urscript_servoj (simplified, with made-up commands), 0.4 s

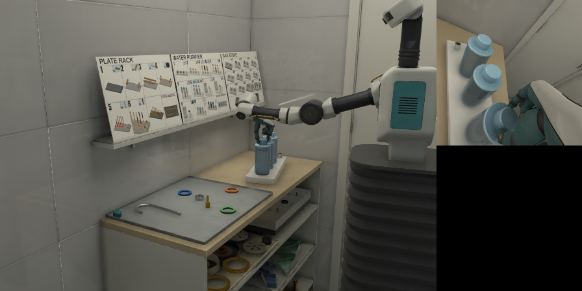R joints 64 3 29 -31 -113 118, 574 -362 204, 1 -1 -100, -62 -79 0, 21, tips 16 22 124, 15 72 126, 6 45 63, -10 43 56, -22 42 51. Torso joints 425. Base. Camera 85 1544 654, 34 -91 -24, -94 -35 0
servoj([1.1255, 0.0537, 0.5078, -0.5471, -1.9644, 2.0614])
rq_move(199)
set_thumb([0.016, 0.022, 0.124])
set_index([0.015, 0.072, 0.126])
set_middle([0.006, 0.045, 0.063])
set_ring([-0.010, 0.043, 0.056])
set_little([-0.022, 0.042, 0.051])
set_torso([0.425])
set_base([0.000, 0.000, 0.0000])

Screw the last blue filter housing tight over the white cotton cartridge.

servoj([1.0066, 0.0439, 0.7327, -0.6169, -1.9521, 1.8116])
rq_move(182)
set_thumb([0.016, 0.018, 0.124])
set_index([0.015, 0.075, 0.126])
set_little([-0.021, 0.041, 0.051])
set_base([0.000, 0.000, 0.0006])
